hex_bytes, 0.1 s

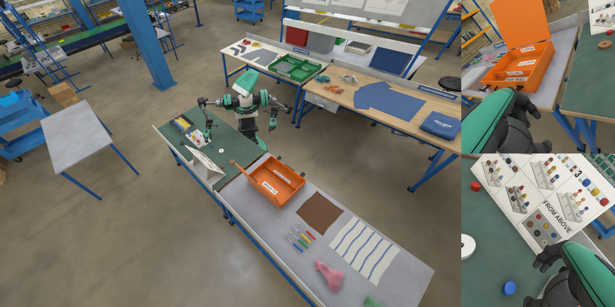R -420 1545 1459, 0 100 0, -47 0 -88, 46, tips 15 16 124, 24 77 125, 6 78 125, -10 40 66, -22 39 59. L 242 1473 1468, -19 98 -7, 13 9 99, 23, tips 15 -21 124, 15 -73 125, 6 -43 74, -10 -40 66, -21 -39 60. Base. Camera 1656, -9 78 62, 99 12 0

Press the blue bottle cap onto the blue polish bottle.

8157FE8608018007F285B800800800800800800800800800800800800800800800800800800800800800C45800800800800800800800800800800800800800800800800800800
